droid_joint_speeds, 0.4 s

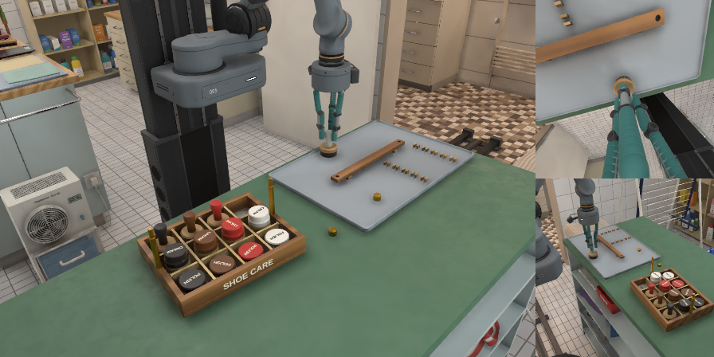R joints -73 65 30 131 -5 22 -25, 382 194 74, -1 0 -100, 47 -88 -1, 25. Torso joints 821. Base. Camera 1102 -609 602, -66 53 -53, 65 76 -5

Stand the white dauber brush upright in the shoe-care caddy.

[0.30, 0.00, -0.46, 0.04, -0.14, 0.49, -0.42, 0.83, 0.000, 0.000, 0.000, 0.000]
